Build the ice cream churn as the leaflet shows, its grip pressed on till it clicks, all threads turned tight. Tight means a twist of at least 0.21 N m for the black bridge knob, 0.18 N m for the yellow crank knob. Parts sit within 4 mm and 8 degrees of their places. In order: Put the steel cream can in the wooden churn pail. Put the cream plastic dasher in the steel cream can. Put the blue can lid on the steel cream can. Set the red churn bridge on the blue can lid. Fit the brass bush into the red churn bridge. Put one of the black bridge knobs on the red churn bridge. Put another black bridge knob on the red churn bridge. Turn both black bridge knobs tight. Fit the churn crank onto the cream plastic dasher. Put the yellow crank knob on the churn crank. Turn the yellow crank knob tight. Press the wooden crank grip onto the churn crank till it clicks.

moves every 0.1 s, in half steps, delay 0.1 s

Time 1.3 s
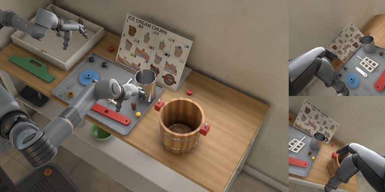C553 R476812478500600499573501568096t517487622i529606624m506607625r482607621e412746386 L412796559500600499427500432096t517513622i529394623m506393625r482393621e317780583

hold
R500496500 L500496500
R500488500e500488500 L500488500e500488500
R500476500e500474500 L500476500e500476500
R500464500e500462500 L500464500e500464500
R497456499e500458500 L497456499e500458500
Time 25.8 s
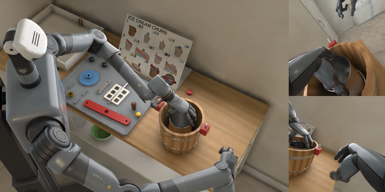C553 R570835421493588548552462577039t517519624i526575625m506575624r487540567e479783363 L536853483506599490406509532096t517515621i529392623m506392625r483399622e438784544

Li500498499m500498498r500497500
Lt501500500i500497498m500497498r500497500
Lt501505497i501490494m500492494r499491496
Lt501509494i501487491m500491494r499490494
L501500502t500507495i502485489m500494496r499491495
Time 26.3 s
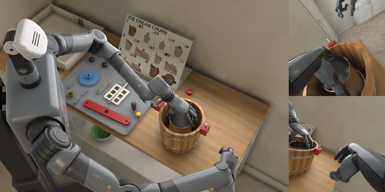C553 R570835421493588548552462577039t517519624i526575625m506575624r487540567e479784363 L536853482506599491406509532096t517519619i530388621m506386621r482391620e438784544

Lt500502498i501496496m500499499
Li500504502m500502501
Lt499501500i499507505
hold
hold
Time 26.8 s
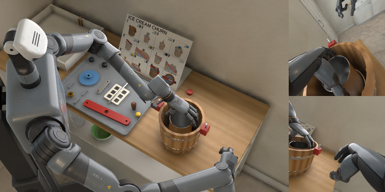C553 R570835421493588548552462577039t517519624i526575625m506575624r487540567e479784363 L536853483506599491406509532096t517522617i530383617m506384619r481385616e438784544

hold
Lt500499500
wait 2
L500488500
L500466500
L500450500
L498444501
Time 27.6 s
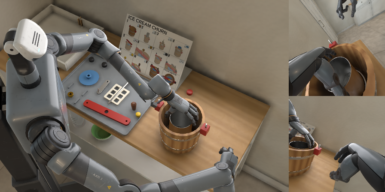C553 R570835421493588548552462577039t517519624i526575625m506575624r487540567e479783363 L536850483506599490406509532096t517522617i530385618m506384619r481385616e439783545

L500442500e505464517
L501442502
L501444502
L500448500
L500460500
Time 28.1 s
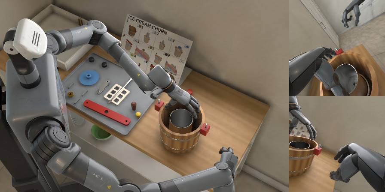C553 R570835421493588548552462577039t517519624i526575625m506575624r487540567e479783363 L536835483506599490406509532096t517522617i530385618m506384619r481385616e439774549

L499482498
hold
hold
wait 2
L501498502
L503498501
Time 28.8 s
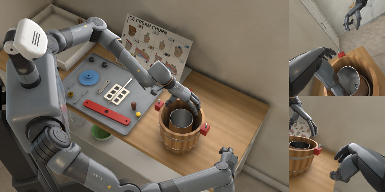C553 R570835421493588548552462577039t517519624i526575625m506575624r487540567e479783363 L536829483506599491406509532096t517522617i530385618m506384619r481385616e440772550

hold
hold
hold
Li500501500m500501500
Lt500498501i500503502m500517502r501507502
Lt500495503i499506504m500551491r504540500
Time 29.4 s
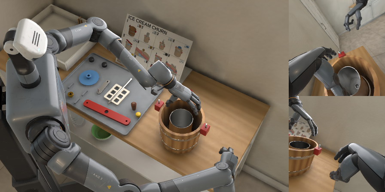C553 R570835421493588548552462577039t517519624i526575625m506575624r487540567e479783363 L537829483506599491406509532096t517522617i530385618m506385619r481385616e440772550

Lt500492505i499508505m500563471r506566480
Lt500493504i499508504m500551457r505563454
Lm500525465r502536451
Lm500508482
Lm500502493
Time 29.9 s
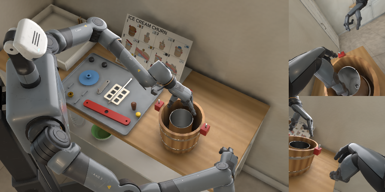C553 R570835421493588548552462577039t517519624i526575625m506575624r487540567e479783363 L537829483506599491406509532072t517513622i529394624m506455579r487459573e440772550

hold
hold
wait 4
L477482533498500501500t500491502i500502501
L454468567495500504500t500485502i499508501
L440472590493500505500t500483498i499511501
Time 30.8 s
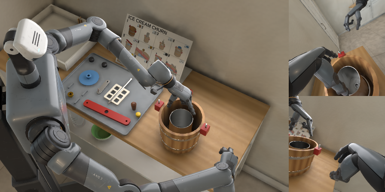C553 R571835421493588548552462577039t517519624i526575625m506575624r487540567e479783363 L535828485506599490406509532070t517512622i529395624m506456575r487460567e438771552

L433486599494500507500t500487494i499512500
L432504602492500508500t500489488i499511494
L433518599492500508500t500489486i499512489e425444538
L436530596493502509500t500489490i499512485
L437538593493502509500t500489495i499511489
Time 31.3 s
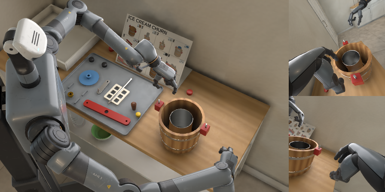C553 R570835421493588548552462577039t517519624i526575625m506575624r487540567e479783363 L518826511501599484405506532036t517488613i527415620m506456575r487460567e417757566

L437548593493500509500t500490498i499510494
L437554593495500509500t500495499i499510498
L440558590495500509500i500505500
L443562587495500509500i500504500
L444566584493502509500
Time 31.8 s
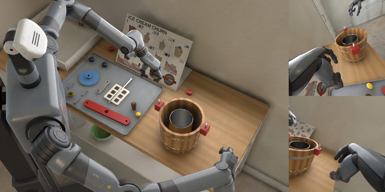C553 R570835421493588548552462577039t517519624i526575625m506575624r487540567e479783363 L501839536494597478405501532017t517476607i526431609m506456575r487460567e405750569

L445570581493502509500t500499500
L444574580496500510500t500501500i500502500r500500499
L445576577496500510500t500497499i499505498m500500498r500500498
L449576575495502509500t500499500i500501500m500501500r500500499
L450580573497502508500t500495499i500503499m500500499r500500499
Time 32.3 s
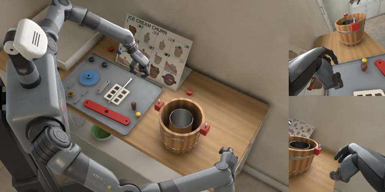C553 R570835421493588548552462577039t517519624i526575625m506575624r487540567e479783363 L486858558486595473406495532015t517476607i526434608m506456575r487460566e401759569

L451582570498502510500t500500501i500497501m500500501r500500501
L455584569498500510500
L465576556499500507500
L473564539
L485536521501500502500
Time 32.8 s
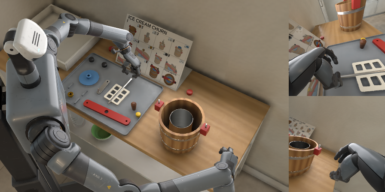C553 R570835421493588548552462577039t517519624i526575625m506575624r487540567e479784363 L474880575479593469406490534013t517474608i526433609m506456575r487460567e407778563

hold
L499500503
hold
hold
L505510496
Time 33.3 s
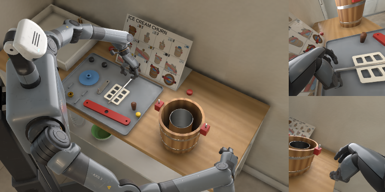C553 R570835421493588548552462577039t517519624i526575625m506575624r487540567e479783363 L472885578478593469406489534014t517474608i526433609m506456575r487460567e410782560

L507522491
L506528489500498500500e525516483
L504530494t500497500i500502500
L502530499t500495500i500505500
L502530499
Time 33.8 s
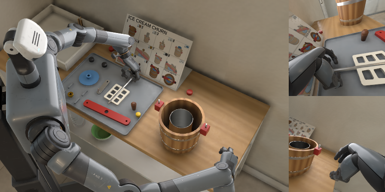C553 R570835421493588548552462577039t517519624i526575625m506575624r487540567e479783363 L473890577479593469406489533013t517474608i526433609m506456575r487460567e415786556

L500518500i500505500
R500500500 Li500505500
Lt500499500
Lt500498500i500504501
Lt500497500i500504501
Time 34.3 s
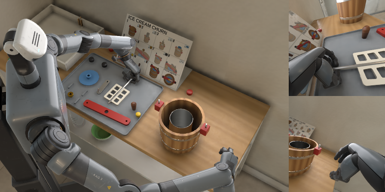C553 R570835421493588548552462577039t517519624i526575625m506575624r487540567e479783363 L474894576479593469406490532004t518469608i525441608m506456575r487460567e422790550

Lt500496500i500504501
Lt500501500i500499500
Lt500497498i500502498m500500499r500500499
Lt501493497i500506496m500500497r500500497
Lt501490496i499509495
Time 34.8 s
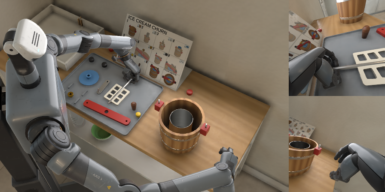C553 R570835421493588548552462577039t517519624i526575625m506575624r487540567e479783363 L474894576479593469406490533002t518468607i525444608m506456575r487460567e422790550

L499500503502500499500m500500497r500500497
L501484502507500497500i499509496m500500497r500500497
L497470499508500494500t501491497m500500497r500500497e426448561
L491462495508500492500i499508496m500500497r500500497e435440553
L492454492511500491500i499509495m500500497r500500497
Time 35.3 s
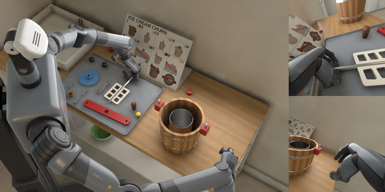C553 R571835421493588548552462577039t517519624i526575625m506575624r487540567e479783363 L474891577481594473406490532000t517466607i525445608m506456570r487460562e413784558

L494436490516500487500m500500497
L491424484520500485500t502491496m500500497r500499498
L488420477521502483500m500500497r500499498
L490424465521508483500
L500430454521518483500
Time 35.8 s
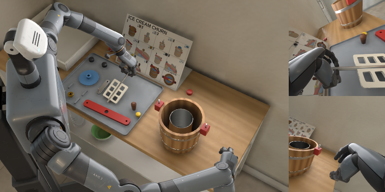C553 R570835421493588548552462577039t517519624i526575625m506575624r487540567e479783363 L472874574492599490405496531000t517466607i525445608m506456565r487459558e396762568

L509436444518528482500m500499499r500499499e487432505
L511442437516536482500
L508448436516540482500
L500454437515542479500
L491462443515544474500
